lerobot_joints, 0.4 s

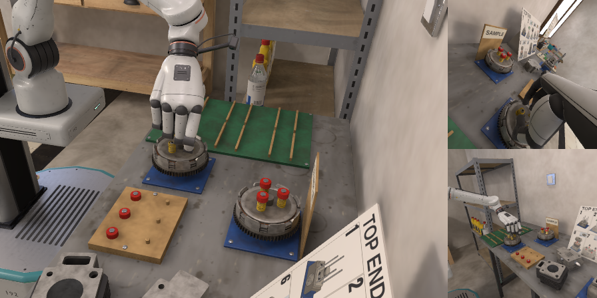R joints 18 18 93 -61 65 64, 624 -310 881, 0 -5 -100, 19 -98 5, 15, tips 24 41 154, 24 93 157, 9 61 105, -14 57 93, -30 56 85. Torso joints 335. Camera 804 -1033 1374, -12 82 -56, 98 17 5
{"j1.pos": 18.3, "j2.pos": 18.1, "j3.pos": 93.3, "j4.pos": -60.5, "j5.pos": 65.1, "j6.pos": 64.0, "grip.pos": 11, "thumb_x.pos": 24.0, "thumb_y.pos": 40.7, "thumb_z.pos": 154.4, "index_x.pos": 24.2, "index_y.pos": 93.3, "index_z.pos": 156.5, "middle_x.pos": 9.1, "middle_y.pos": 61.5, "middle_z.pos": 105.0, "ring_x.pos": -13.7, "ring_y.pos": 56.9, "ring_z.pos": 93.2, "little_x.pos": -29.9, "little_y.pos": 56.0, "little_z.pos": 84.5, "t1.pos": 335.3}

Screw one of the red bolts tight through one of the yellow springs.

{"j1.pos": 24.7, "j2.pos": 13.1, "j3.pos": 93.6, "j4.pos": -54.2, "j5.pos": 60.1, "j6.pos": 50.5, "grip.pos": 13, "thumb_x.pos": 23.7, "thumb_y.pos": 39.3, "thumb_z.pos": 154.4, "index_x.pos": 23.7, "index_y.pos": 94.4, "index_z.pos": 156.5, "middle_x.pos": 9.1, "middle_y.pos": 61.5, "middle_z.pos": 105.1, "ring_x.pos": -13.7, "ring_y.pos": 57.1, "ring_z.pos": 93.3, "little_x.pos": -30.2, "little_y.pos": 55.1, "little_z.pos": 85.0, "t1.pos": 335.2}
